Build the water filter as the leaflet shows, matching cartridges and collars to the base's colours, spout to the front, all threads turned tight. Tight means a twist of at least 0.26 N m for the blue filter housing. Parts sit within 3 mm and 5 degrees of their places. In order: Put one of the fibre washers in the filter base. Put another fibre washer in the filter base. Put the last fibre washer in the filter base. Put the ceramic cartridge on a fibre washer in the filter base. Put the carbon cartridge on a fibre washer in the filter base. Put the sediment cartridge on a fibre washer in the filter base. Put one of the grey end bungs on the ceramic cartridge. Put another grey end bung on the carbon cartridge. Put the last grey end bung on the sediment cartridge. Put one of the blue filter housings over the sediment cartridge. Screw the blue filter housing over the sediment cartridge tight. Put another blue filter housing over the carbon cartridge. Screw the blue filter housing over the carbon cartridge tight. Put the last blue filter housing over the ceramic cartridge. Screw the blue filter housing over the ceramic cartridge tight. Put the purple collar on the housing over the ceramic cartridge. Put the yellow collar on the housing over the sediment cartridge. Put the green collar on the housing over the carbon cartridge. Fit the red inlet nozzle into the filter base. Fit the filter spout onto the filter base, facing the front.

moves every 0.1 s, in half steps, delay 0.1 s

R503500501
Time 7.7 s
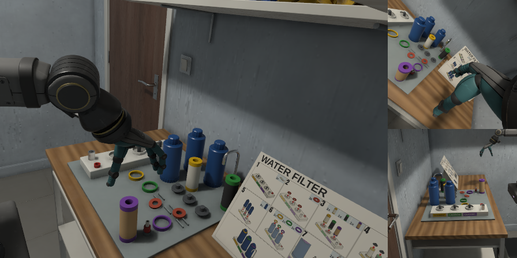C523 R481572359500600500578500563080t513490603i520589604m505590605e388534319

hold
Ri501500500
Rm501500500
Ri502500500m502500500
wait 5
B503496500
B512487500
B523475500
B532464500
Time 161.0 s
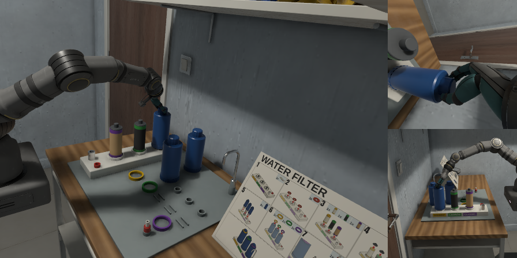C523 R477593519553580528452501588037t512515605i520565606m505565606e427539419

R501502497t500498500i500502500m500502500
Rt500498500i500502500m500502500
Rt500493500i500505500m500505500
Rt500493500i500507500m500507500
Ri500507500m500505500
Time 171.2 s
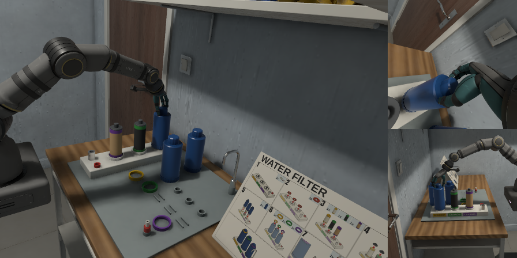C523 R477595519516599506521491597051t513508605i520572606m506572605e419534430

R505496496i500489500m500488500
R501498497i500489500m500488500
R499498498501498502500t501505500i500499499m500498499
R500500496t501516498i499496498m500494497
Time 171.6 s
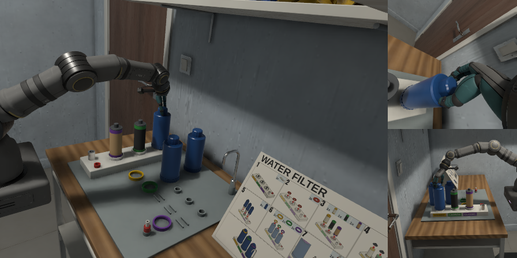C523 R478594519516598508497493600043t512508605i520564606m506563606e426542428

Rt502528494i499490497m499489495
Rt503531491i499486497m499485494
R499498498503512501500t502527492i499485497
R499498498508548503500t502530490i498481496m500480494
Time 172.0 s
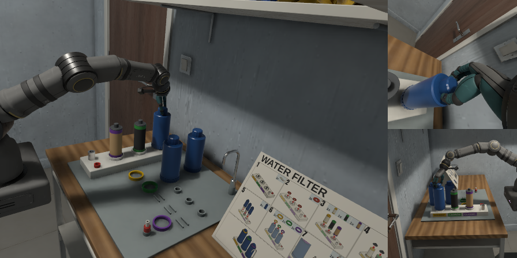C523 R478594519516598508497492600035t513517604i520564605m505564605e426542428

R497500499511586506500
R499502498517610508500t504530490
R501502497519616509500
R502502495522616510500
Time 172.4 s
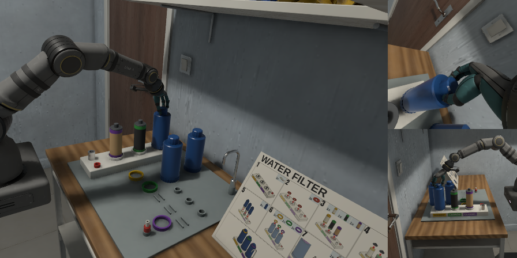C523 R477595519516599506543487589034t509517604i520563605m506564606e417533430

R503502497522616510500t509530490m499479492
R503500497521618508500
R503500497520622507500e428540590
R504500498519622505500
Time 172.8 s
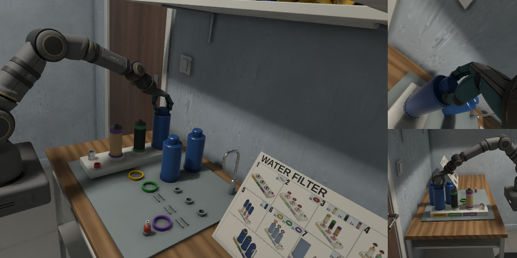C523 R478594519513599507590485540034t511517604i521564606m506564606e399529445

R502498499519616503500t504522494i498485497m499484495
R501498497513582501500t500508498i499495499m500495499
R499500498508544499500t498501500i500501500m500502501
Rt498500500i500502500m501503501
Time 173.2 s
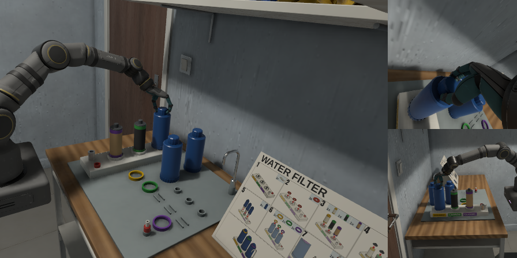C523 R478594519515599508597487480036t513515604i521564606m505563606e395540458

Rt499500500i500503500m500503500
Rt499499500i500503500m500503500
R502500499500500500500t500495500i500505500m500505500
Rt500490500i499507500m500506500
Rt501490500i499504499m500504499
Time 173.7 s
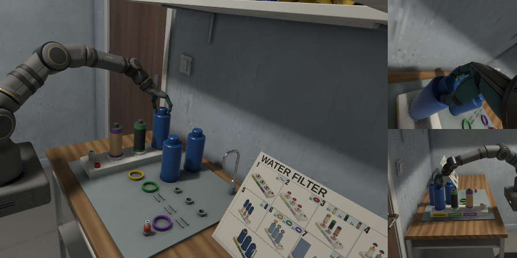C523 R478594519516598508596486476042t512513604i521568606m506568606e394541459

Rt501491500
R502500499500494500500t501493500
R502498499494460496500t500498500
R504498498487422495500t500502500
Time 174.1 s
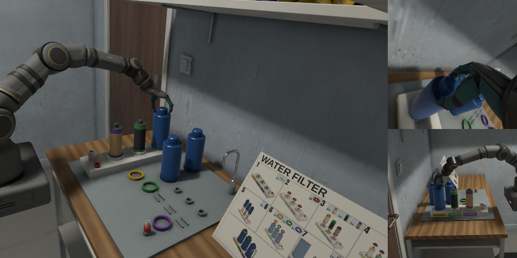C523 R478595519516598508596486477055t513504604i520572605m506572605e394541459

R501500497483392492500t500504500
R500500496481382491500
R500502496483380490500t500503500
R501502497481382491500t498502500
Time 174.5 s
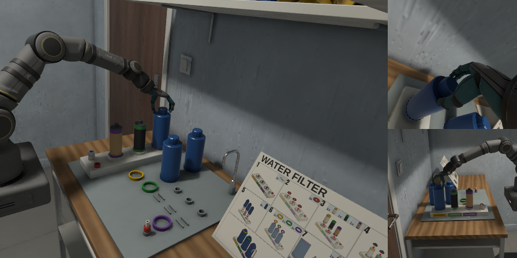C523 R478594519515599508594484530053t514506604i520572605m506572605e396531450

R504502498483384490500
R504500498483384490500t497501501
R506498498485382489500t496500501
R507496497487384490500t497503501i500498501m500498500
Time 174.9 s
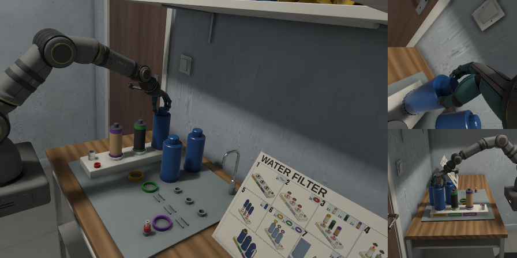C523 R477595519515599506551487585051t515508604i520572605m506572605e412530434

R509496496492412492500t498508500i500492500m500493500
R507496495497450497500t500510499i500488500m500488500
R503498497t501497500i500488500m500488500
Rt501500500i500499500m500500499
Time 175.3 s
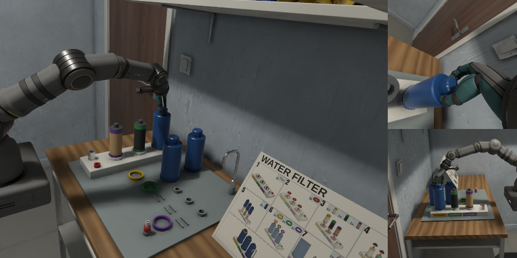C523 R478594519517598508499492600040t512514605i520566605m506566605e426541428

Rt501512498i499496499m500497498
Rt502527493i499490497m499491496
Rt503532489i498485496m499486495
Rt503528490i498484496m499485495
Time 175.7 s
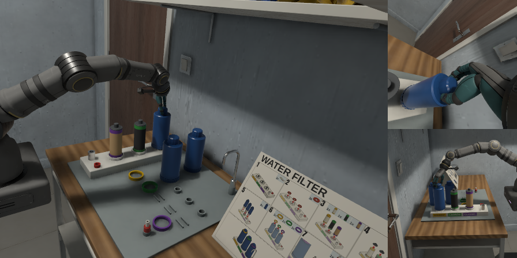C523 R478594519516598508497493600036t513517604i520565605m505565605e426542428

Rt503530489i498480495m500482494
Ri498480496
hold
hold
R500500500506540504500
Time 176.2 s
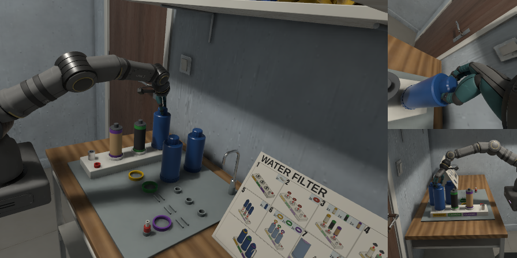C523 R478594519516598508497493600034t513517604i521564605m505564605e426542428

R498502501512578508500
R497502499517608508500
R499504498519614509500
R501502497519616509500t507531489i497483496m500483495
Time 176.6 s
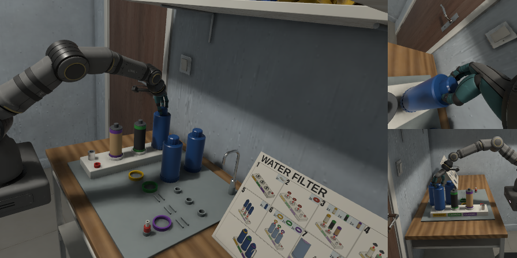C523 R478595519515599507532489594034t510517604i521563605m505564605e419534430

R503502497521616508500
R506500498521618508500t509530490i497481495m499481494
R506500498520620507500
R504500498519622505500e451556584
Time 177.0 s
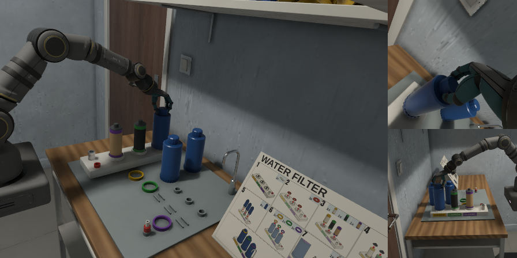C523 R477595519514599507585485551034t511518604i521565606m506565605e400529445

R504500498519620505500t504526492i498483496m500484495
R502500499514590503500t500512498i499493499m500494499
R501500497509552501500t498501500i500501500m500502501
Rt498500499i500502500m500503500
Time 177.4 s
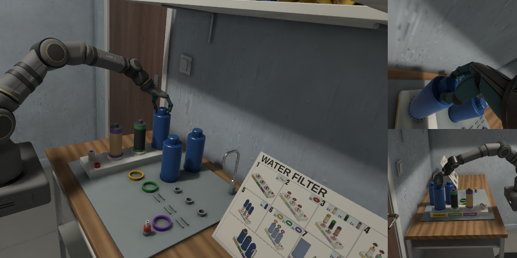C523 R478594519514599508598487485035t514516604i521564606m505563605e395539457

Rt499500499i500503500m500503500
R502500499499500498500t499499500i500503500m500503500
R502500499t499497500i500504500m500505500
Rt499491500i500506499m500507500
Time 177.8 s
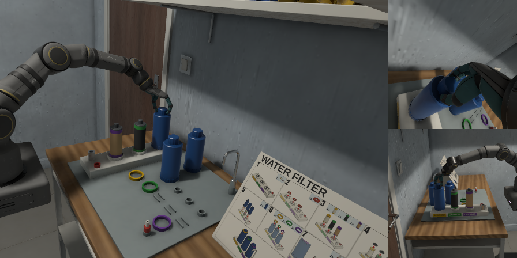C523 R478595519516598508596487476040t513514604i521567606m505566605e395541459

Rt500490500i499504499m500505500
Rm500502500
R500500500500498500500t500493500
R502500499495468498500t500497500
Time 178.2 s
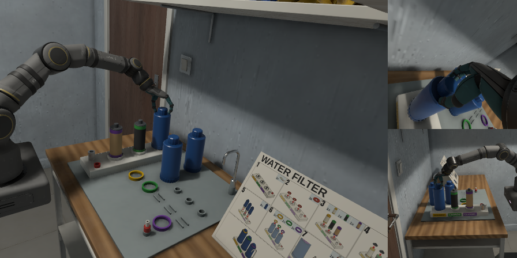C523 R478594519516598508596486476053t512506604i520572605m505572605e395541459

R502498499489428494500t500502501
R503498497483396492500
R500500496483384492500t500504501
R500504496481382491500t499503500i500499500
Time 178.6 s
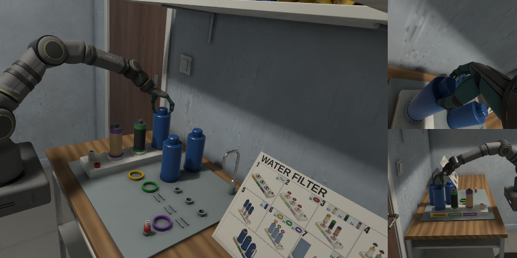C523 R478594519516599508598484509055t513505605i520572605m505572605e394534454

R501504497483382490500
R504504498483382490500
R506502498483384490500t497500500
R506500499485382489500
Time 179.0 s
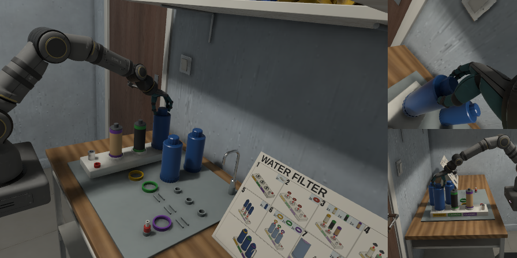C523 R477595519515599506568485572051t514508605i520572605m505572605e406528438

R508496499485382491500t497500500i500499501
R509496496491404493500t499500500i500493501m500494500
R508496494497442497500t499499500i500488500m500488500
Rt501499500m500488500
